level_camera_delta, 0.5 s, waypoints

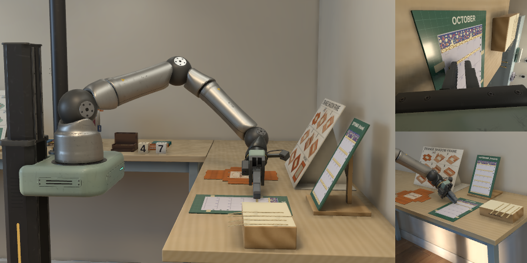R 170 353 1481, -8 59 -80, -6 -81 -59, 13. Camera 1178, 0 12 99, 100 0 0

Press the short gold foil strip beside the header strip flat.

R498503482500500500501
